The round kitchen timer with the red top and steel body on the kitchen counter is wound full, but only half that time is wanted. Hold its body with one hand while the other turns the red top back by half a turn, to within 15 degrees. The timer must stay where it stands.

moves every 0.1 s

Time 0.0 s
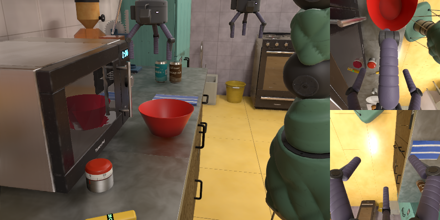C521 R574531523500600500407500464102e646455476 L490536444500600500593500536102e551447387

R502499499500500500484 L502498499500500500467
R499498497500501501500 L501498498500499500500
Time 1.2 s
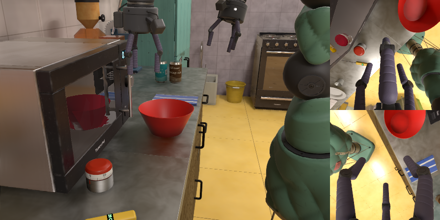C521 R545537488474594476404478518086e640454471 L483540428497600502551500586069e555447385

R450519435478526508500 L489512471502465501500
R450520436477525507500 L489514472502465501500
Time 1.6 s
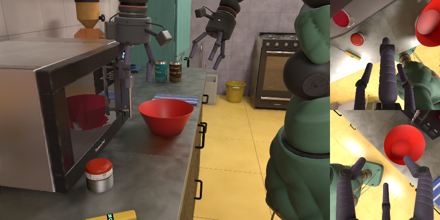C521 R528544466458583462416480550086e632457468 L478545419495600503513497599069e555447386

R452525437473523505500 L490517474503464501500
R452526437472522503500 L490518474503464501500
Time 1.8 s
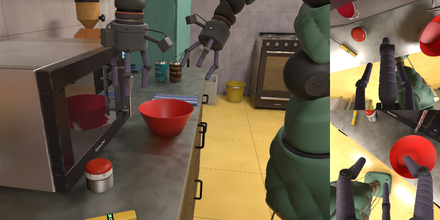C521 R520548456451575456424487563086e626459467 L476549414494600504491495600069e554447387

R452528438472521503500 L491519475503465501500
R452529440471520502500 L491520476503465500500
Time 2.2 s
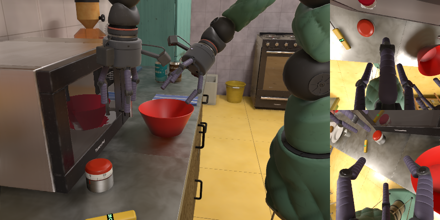C521 R503559435440558446440511579086e612468462 L473556406492600506452491587069e551448388

R453534444469515500500 L492523478504466500500
R455534447472513500500 L493523480503469500500
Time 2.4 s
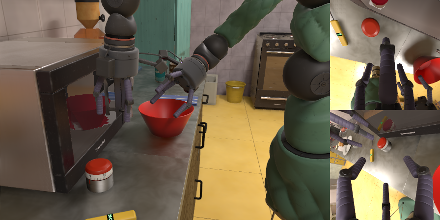C521 R495565426435549441447526581086e603476459 L471560403491599506436489576069e549449389

R457534450475511500500 L494522482503473500500
R460533455480508500500 L495522485503478500500
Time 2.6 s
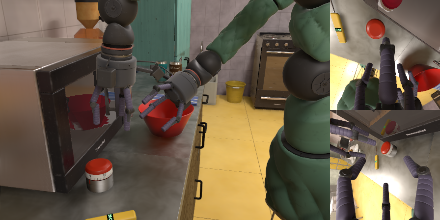C521 R487570418432541439452537579086e596484456 L470565400490599507425488565069e546450389

R464533460485506501500 L496520487502484500500
R470529466490504501500 L497518489501489500500
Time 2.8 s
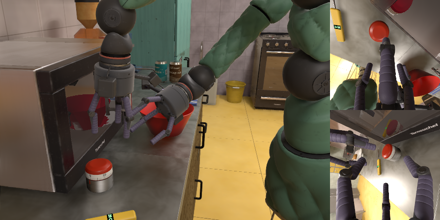C521 R481576411430536438454544577086e589492452 L469568398490599507419488557069e543451389

R475525473493502501500 L499515492
R482519480 L500511494500497501500
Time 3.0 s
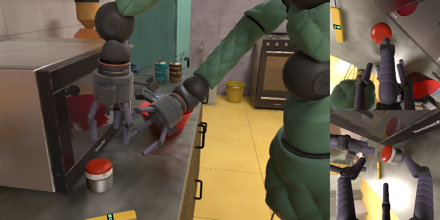C521 R477581407430534438455547576086e585499448 L468571397490599507417488555069e541452389

R487513487 L500507496
R493507492
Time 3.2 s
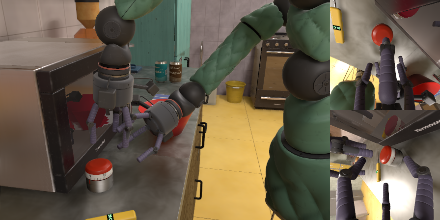C521 R475583404430533437455548575086e583503447 L468573396489599507417487554069e540453389

L501501499500500500500
hold
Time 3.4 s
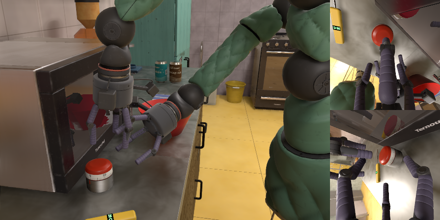C521 R474584404429533437455548576086e582504446 L468573396489599507417487554069e540453389

hold
hold
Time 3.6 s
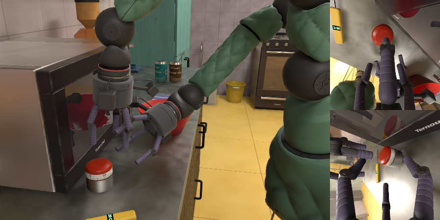C521 R474584404429533437455547576086e582504446 L468573396489599507417487554069e540453389

hold
hold
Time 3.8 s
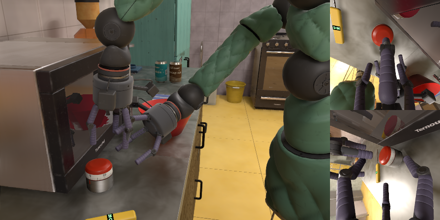C521 R474584404429533437455547576086e582504446 L468573396489599507417487554069e540453389

R502498499 L502497499
R503497499 L503496499
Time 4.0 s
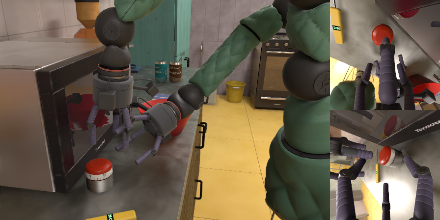C521 R474584404429533437455547576086e582504446 L468573396489599507417487554069e540453389

hold
hold
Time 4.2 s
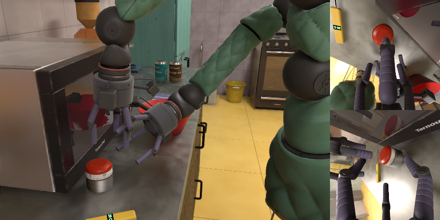C521 R474583404429533437455547576086e582504446 L469572396489599507417487554069e540453389

hold
hold
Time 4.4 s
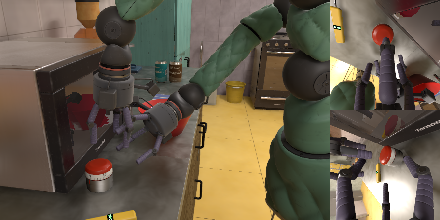C521 R474583404429533437455547576086e582504446 L469572396489599507417487554069e540453389

R498502497 L497501497
R495505494500501500500 L493503495
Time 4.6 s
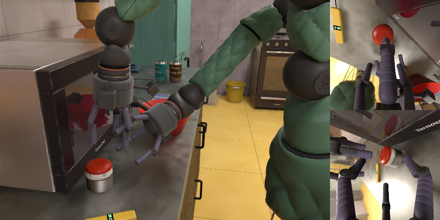C521 R474584404429533437455547576086e582504446 L468573396489599507417487554069e540453389

R490509489 L488508493
R486511486 L486513492
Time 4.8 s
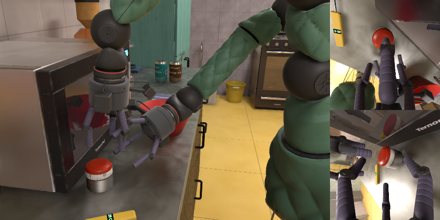C521 R472586402429533438455548576086e581506444 L466574394489599507417487554069e538454388

R484512484 L487517492
R483511484 L489520493
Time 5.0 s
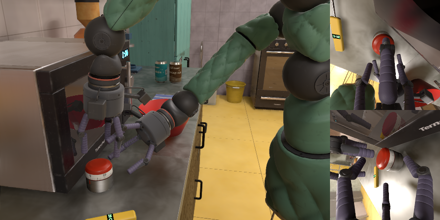C521 R469588399429533438455548576086e579510442 L463578393489599507417487554069e534456388

R483510484 L492522495
R484508484 L494522496501500501500
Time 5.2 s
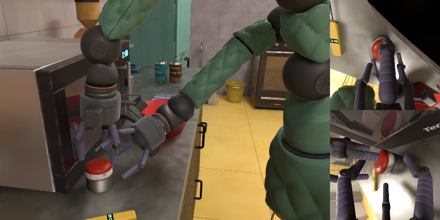C521 R466590397429533438456548576086e577513440 L462582392489599507417487554069e531458388

R485507484 L497521497
R487506486 L499518498
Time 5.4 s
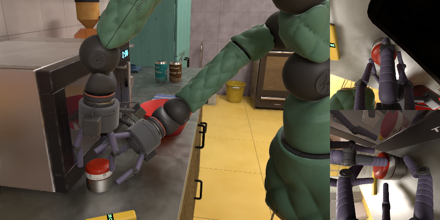C521 R463592394429533438455548576086e576517438 L461586392489599508417487554069e528460388

R490504490 L501514499
R494502493 L501509499
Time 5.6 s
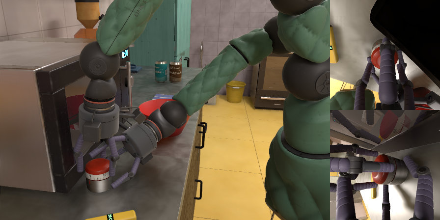C521 R461593392429533438456547576086e575519437 L461588392489599508417487554069e526461387

R498500496
hold
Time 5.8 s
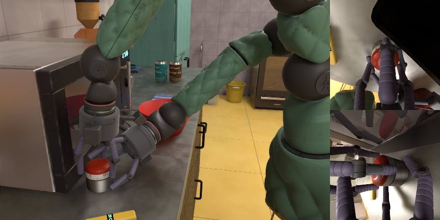C521 R460593392429533438456548576086e574520436 L461589392489599508417487554069e526462387

hold
hold
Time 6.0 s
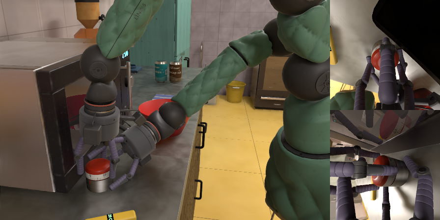C521 R460593392429533438456547576086e574520436 L461589392489599508417487554069e525462387

R501498500500500500480 L501498500500500500487
R502498500
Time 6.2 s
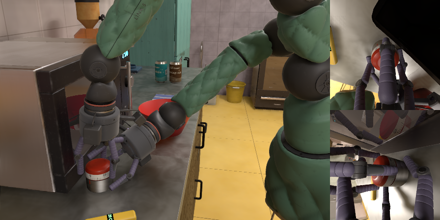C521 R460593392429533438456548576086e574521436 L461589392489599508417487554069e525462387

hold
hold
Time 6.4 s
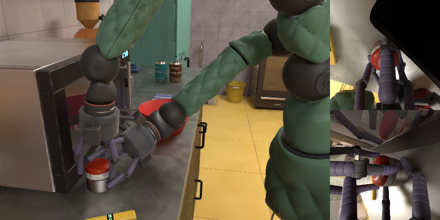C521 R460593392429533438456548576073e574520436 L461589392489599508417487554064e525462387

R501498499
hold
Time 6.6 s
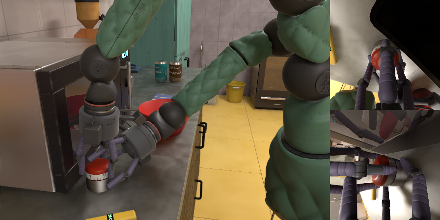C521 R460593392429533438456548576072e574520436 L461589392489599508417487554062e525462387

R501498499500500501493
L502498500500498500500
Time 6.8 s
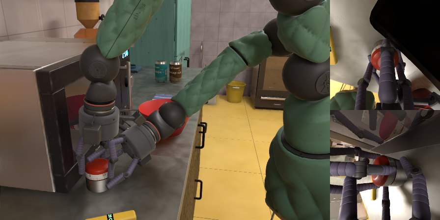C521 R460593392429533438456548576072e574521436 L461589392489599508417487554061e525462387

L502499500500491500500
L502499500500481500500
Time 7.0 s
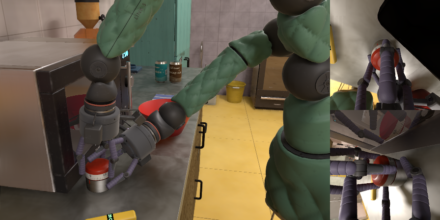C521 R460593392429533438455548576072e574521436 L461589392488599507414486549061e526462387

L502499500500471500500
L502499500500465500500
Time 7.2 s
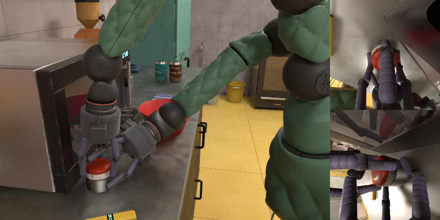C521 R460593392429532438455548576072e574521436 L461589392488599505409486539061e526462388

L502499500500461500500
L502499500500461500500
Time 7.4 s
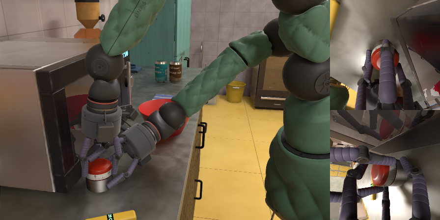C521 R460593392429532438455548576072e574521436 L461589392486599502402486512061e526462388

L501499500500464500500
L501499500500470500500
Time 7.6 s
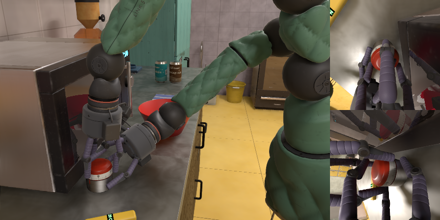C521 R460593392429532438455548576072e574521436 L461589392486599499401486492061e526462389

L501499500500480500500
hold
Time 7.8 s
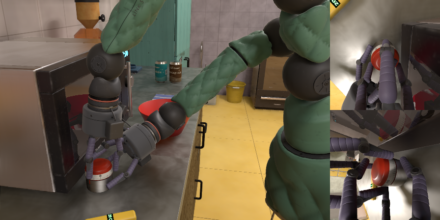C521 R460593392429532438455548576072e574521436 L461589392487599497403486481061e526462389

hold
hold
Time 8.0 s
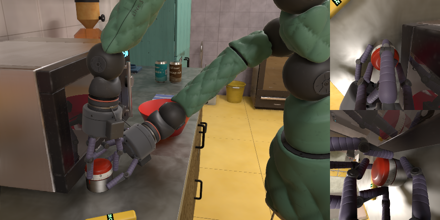C521 R460593392429532438455548576072e574521436 L461589392487599497403486479061e526462389

hold
L502499499500500500510
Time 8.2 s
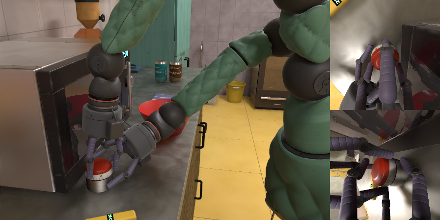C521 R460593392429532438455548576072e574521436 L461589392487599497403486479061e526462389

L502499499500500500509
hold
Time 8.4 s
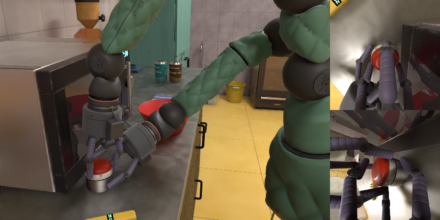C521 R460593392429532438455547576072e574521436 L461589392487599497403486479061e526462389

hold
hold
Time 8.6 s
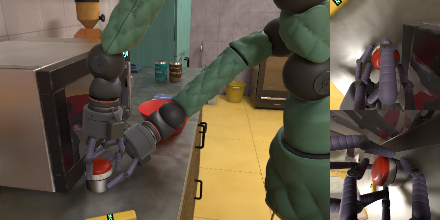C521 R460593392429532438455547576072e574521436 L461590392487599497403487479071e526462389

hold
R502499499500500500500 L501497500500502500500
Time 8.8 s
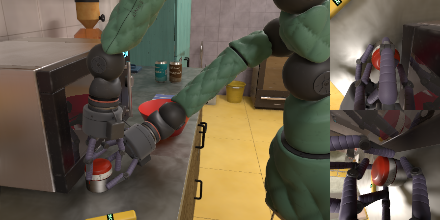C521 R460593392429532438455547576072e574521436 L461590392487599497403487479071e526462389

L501497500500517500500
L501498500500533500500
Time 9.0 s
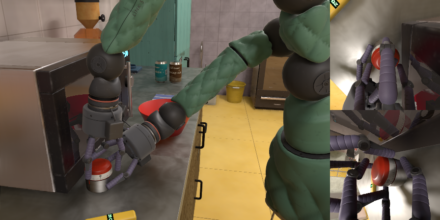C521 R460593392429533438455547576072e574521436 L461589392487599499402487489071e526462389

L501498499500546500500
L501498499500551500500
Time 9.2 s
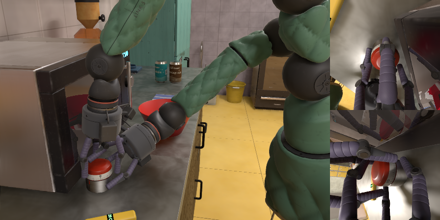C521 R460593391429533438455547576072e574521436 L461589392487599502402487516071e526462388

L501498498500551500500
L501498499500538500500
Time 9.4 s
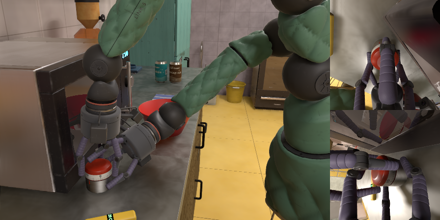C521 R460593391429533438455548576072e574521436 L461589392489599506411487544071e526462388

hold
hold
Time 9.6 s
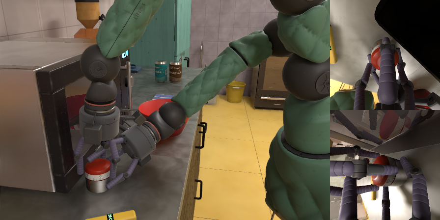C521 R460593391429533438455548576072e574521436 L461589392489599507416487553071e526462387

hold
hold
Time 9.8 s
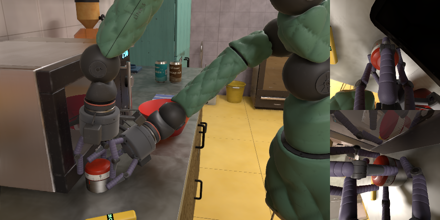C521 R460593391429533438455548576072e574521436 L461589392489599507417487554071e526462387

hold
L501498500500500500486
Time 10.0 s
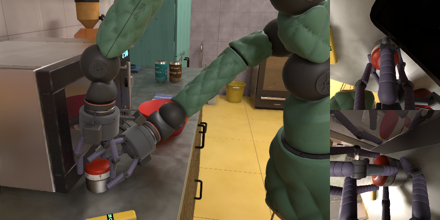C521 R460593391429532438455548576072e574521436 L461589392489599507417487554071e526462387

hold
hold
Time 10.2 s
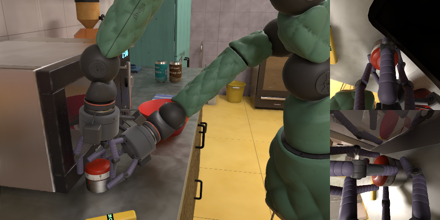C521 R460593391429532438455548576072e574521436 L461589392489599507417487554071e525462387

hold
hold
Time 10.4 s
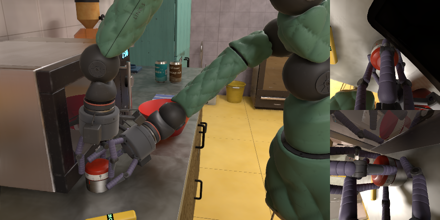C521 R460593392429532438456548576072e574521436 L461589392489599507417487554063e525462387

hold
L502499499
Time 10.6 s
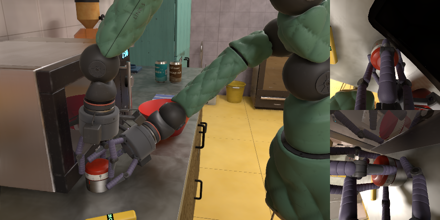C521 R460593392429532438456548576072e574521436 L461589392489599507416487553062e525462387

L502499499500499500493
L502499499500491501504
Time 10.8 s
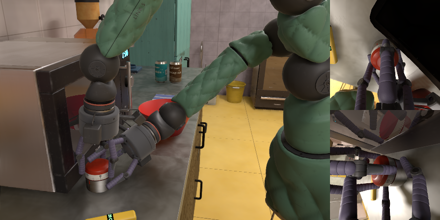C521 R460593392429532438456548576072e574521436 L461589392489599507416487553062e525462387

L502499500500482501500
L502499500501472501500
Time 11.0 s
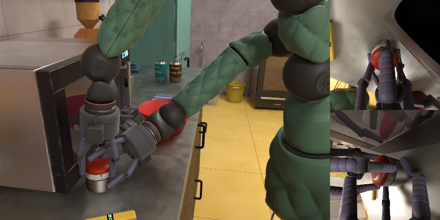C521 R460593392429532438455547576072e574521436 L461589392488599505411487543061e526462388

L501499500501465500500
L501499500501461500500
